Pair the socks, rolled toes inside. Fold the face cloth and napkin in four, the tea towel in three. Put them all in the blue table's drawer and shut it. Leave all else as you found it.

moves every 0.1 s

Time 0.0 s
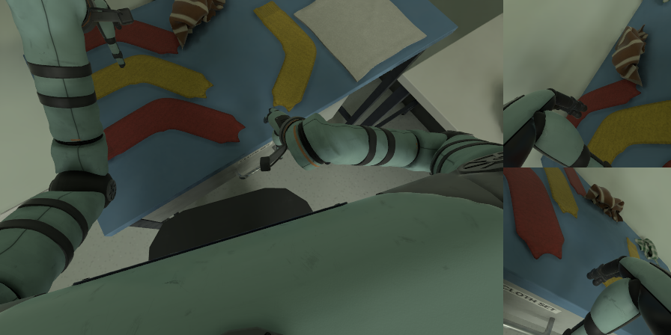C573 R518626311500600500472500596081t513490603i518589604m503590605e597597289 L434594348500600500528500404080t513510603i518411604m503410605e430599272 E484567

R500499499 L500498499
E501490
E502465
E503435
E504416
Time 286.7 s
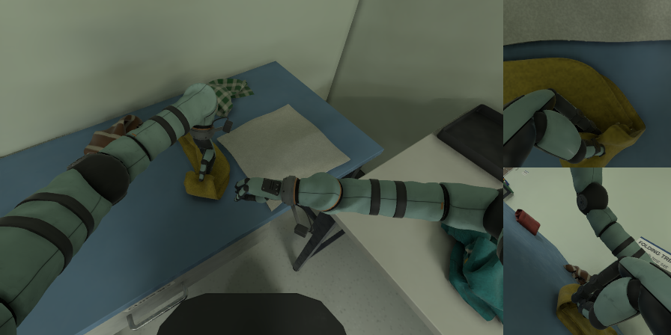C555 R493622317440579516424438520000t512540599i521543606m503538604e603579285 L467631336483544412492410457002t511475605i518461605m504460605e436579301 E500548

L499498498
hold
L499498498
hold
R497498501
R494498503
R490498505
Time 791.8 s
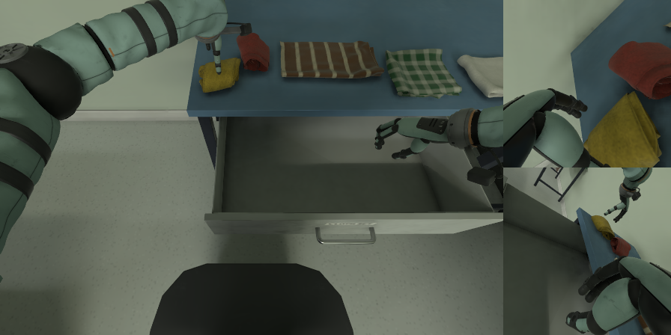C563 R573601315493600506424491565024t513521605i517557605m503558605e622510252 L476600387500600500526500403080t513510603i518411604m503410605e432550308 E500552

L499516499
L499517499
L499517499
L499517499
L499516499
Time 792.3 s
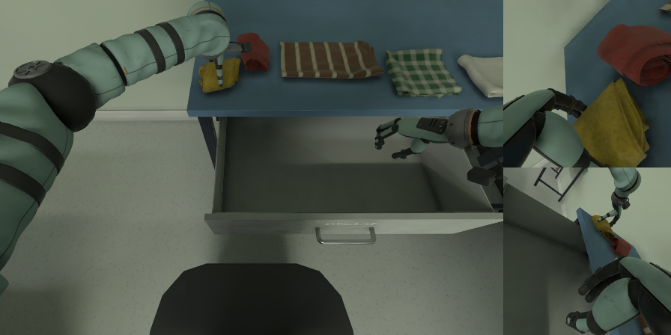C563 R573601315493600506424491565024t513521605i517557605m503558605e622510252 L476612387500600500525500403080t513510603i518411604m503410605e434555307 E500552

L498515499
L499511498
L499507498
hold
L499499499
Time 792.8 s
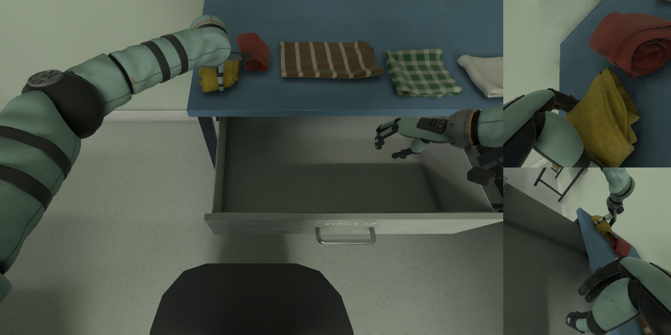C563 R573601315493600506424491565024t513521605i517557605m503558605e622510252 L476617387500600500526500403080t513510603i518411604m503410605e435559306 E500552

hold
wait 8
Lt500492501i500506501m500503500
Lt500486501i500512501m500509500
Lt500484501i500515501m500513500
Lt500486500i500513500m500512500
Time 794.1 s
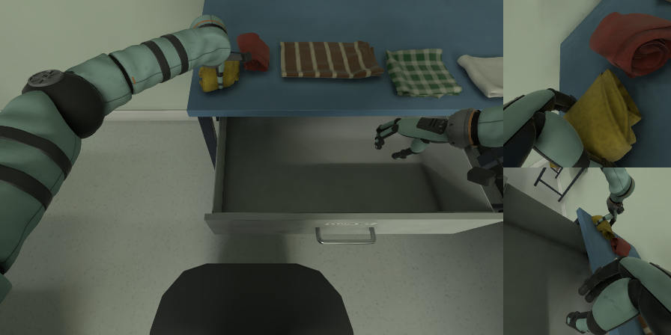C563 R573601315493600506424491565024t513521605i517557605m503558605e622510252 L476617387500600500526500403065t513498604i518422605m503418605e435559306 E500552

Lt500486500i500512500m500512500
Lt500487500i500512500m500512500
Lt500487500i500512500m500512500
Lt500489500i500512500m500512500
Lt500490500i500512500m500512500
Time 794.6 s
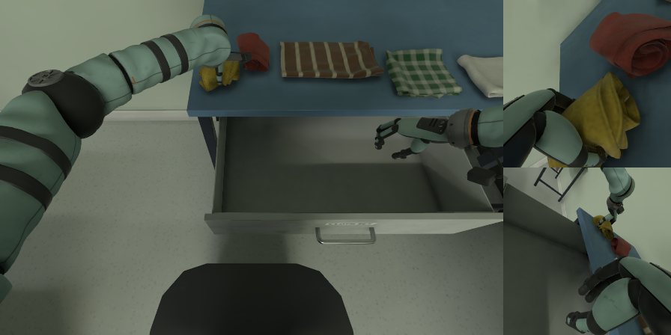C563 R573601315493600506424491565024t513521605i517557605m503558605e622510252 L476617387500600500526500403027t513480605i518441606m503438605e435559306 E500552

Lt500492500i500506500m500512500
Lt500496500i500506500m500505500
Lt500496500m500505500
Lt501489497i499510497m500505498
Lt502477492i499517494m500509497
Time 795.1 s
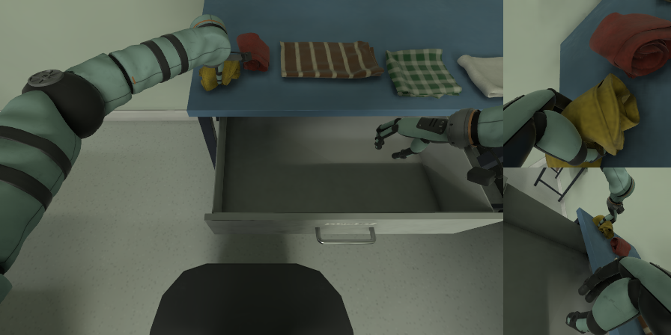C563 R573601315493600506424491565024t513521605i517557605m503558605e622510252 L476617387500600500526500403015t513475605i518449605m503447605e435559306 E500552

Lt502474490i499518493m500510496
Lt502480492i499514495m501507497
Lt501488496i498508497m501504498
Lt501489497m500503499
Lt501490497i499508498
Li500507498
Lt501490497
Lt501492498i500506498
